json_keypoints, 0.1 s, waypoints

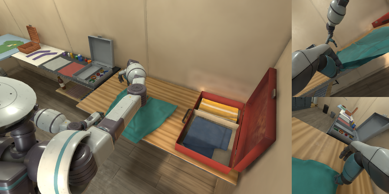R 1001 -143 101, 0 0 -100, 57 82 0, 72, tips 21 12 153, 30 104 155, 5 104 154. L 590 -45 31, 48 -22 -85, -77 34 -53, 0, tips 10 -59 148, 28 -61 152, 5 -74 156. Base. Camera -166 -512 1006, 73 11 -67, 11 -99 -4
{"right": {"points": [1001.4, -142.3, 220.9, 975.5, -180.3, 101.0, 1027.4, -104.9, 100.8], "thumb": [21.2, 12.2, 152.8], "index": [30.3, 104.1, 154.7], "middle": [5.4, 104.3, 154.3]}, "left": {"points": [531.8, -18.2, 133.0, 582.1, -41.4, 26.1, 597.6, -48.3, 36.8], "thumb": [10.3, -58.7, 148.4], "index": [27.6, -61.4, 152.2], "middle": [4.7, -74.1, 156.3]}, "base": [0.0, 0.0, 0.000]}

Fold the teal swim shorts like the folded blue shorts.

{"right": {"points": [1002.5, -144.2, 210.9, 977.4, -181.1, 91.0, 1027.6, -108.1, 90.8], "thumb": [21.4, 13.3, 152.8], "index": [30.3, 103.5, 154.7], "middle": [5.4, 102.3, 154.3]}, "left": {"points": [531.4, -18.9, 133.1, 582.0, -41.5, 26.2, 597.6, -48.1, 36.8], "thumb": [25.1, -83.0, 137.0], "index": [29.2, -45.0, 144.0], "middle": [6.2, -57.7, 148.1]}, "base": [0.0, -0.1, 0.000]}
